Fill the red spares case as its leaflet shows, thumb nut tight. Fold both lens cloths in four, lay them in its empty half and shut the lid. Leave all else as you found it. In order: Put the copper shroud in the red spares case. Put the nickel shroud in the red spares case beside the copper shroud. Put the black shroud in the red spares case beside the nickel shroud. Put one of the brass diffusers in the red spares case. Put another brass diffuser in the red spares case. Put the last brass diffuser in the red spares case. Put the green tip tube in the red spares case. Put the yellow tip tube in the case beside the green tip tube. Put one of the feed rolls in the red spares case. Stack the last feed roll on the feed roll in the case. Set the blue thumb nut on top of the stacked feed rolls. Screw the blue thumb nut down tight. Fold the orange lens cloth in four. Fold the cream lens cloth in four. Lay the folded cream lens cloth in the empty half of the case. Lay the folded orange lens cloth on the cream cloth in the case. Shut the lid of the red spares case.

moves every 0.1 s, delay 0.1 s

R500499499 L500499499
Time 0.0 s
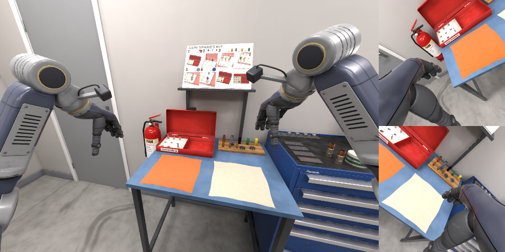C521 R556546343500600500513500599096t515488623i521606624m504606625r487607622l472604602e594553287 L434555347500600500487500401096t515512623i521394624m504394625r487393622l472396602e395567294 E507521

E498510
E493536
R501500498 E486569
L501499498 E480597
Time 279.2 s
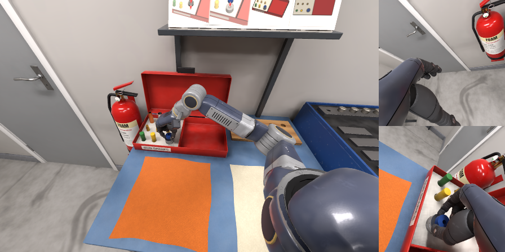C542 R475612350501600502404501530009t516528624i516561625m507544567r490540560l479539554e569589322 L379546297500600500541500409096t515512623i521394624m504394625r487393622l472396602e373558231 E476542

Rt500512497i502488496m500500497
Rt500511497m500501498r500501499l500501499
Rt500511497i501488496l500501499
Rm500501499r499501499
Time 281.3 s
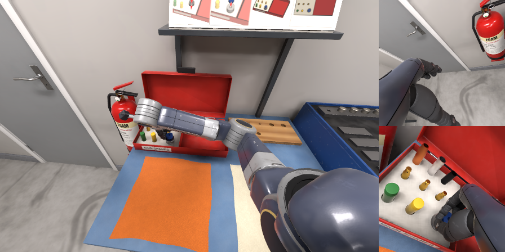C542 R472612351502600499512501599000t516539622i517550623m507545563r490543556l478542551e541587328 L379546297500600500541500409096t515512623i521394624m504394625r487393622l472396602e374558231 E476542

Rt500506498
Rt500507498i501492497
R501499499i501493497
Rt500498500i500503500m499500502r500499502l501499502
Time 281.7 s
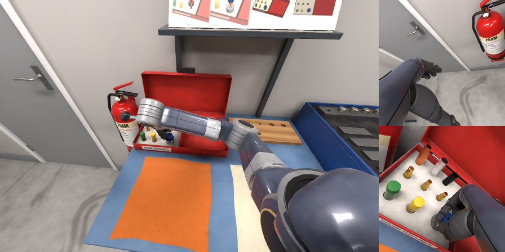C542 R472612351502600499511501599000t515539623i517550624m507545563r490543556l478542551e542587328 L379546297500600500541500409096t515512623i521394624m504394625r487393622l472396602e373558231 E476542

Rt499483502i498520502m499499507r500499503l501499503
Rt499474502i498526502m500497508r500499506l501498507
Rt500477501i498527501m500499508r500499505l500499504
Ri499522499m500500505
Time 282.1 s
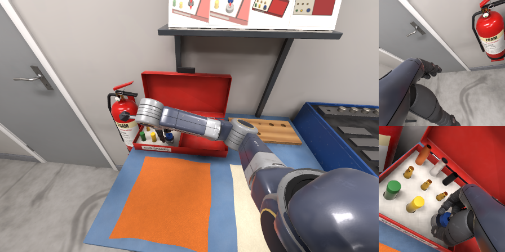C542 R472612351502600499511501599026t515517625i515574626m506543571r490541561l479540556e542587328 L379546297500600500541500409096t515512623i521394624m504394625r487393622l472396602e373558231 E476542

R501500500i499509500m500501503r500500502l500500502
Ri500501500r500500502
Rr500500502
Rr500500502l500500501
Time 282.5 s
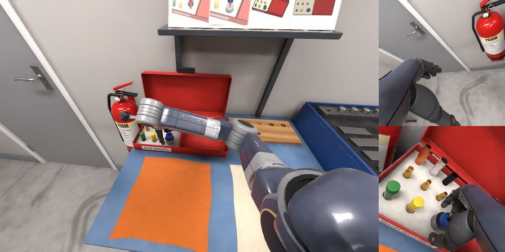C542 R472612351502600499511501599035t515512624i515583625m506544574r490541564l478540558e542587328 L379546297500600500541500409096t515512623i521394624m504394625r487393622l472396602e373558231 E476542

hold
Rr500499501
Rr500499501l501499501
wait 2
R501499499500497500500
R502499500500486500500
R504500501500475501500
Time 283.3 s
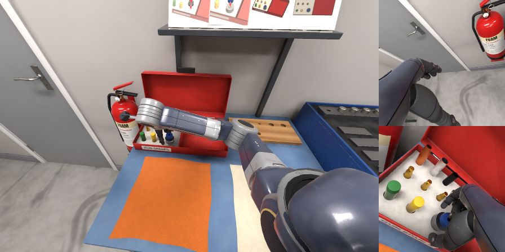C542 R472612351502600499509501600035t515512624i515581625m506544574r490540566l479539560e542587328 L379546297500600500541500409096t515512623i521394624m504394625r487393622l472396602e373558231 E476542

R505500502500470501500
R504499502500469500500
R503499502500469500500
R502499501500469501500
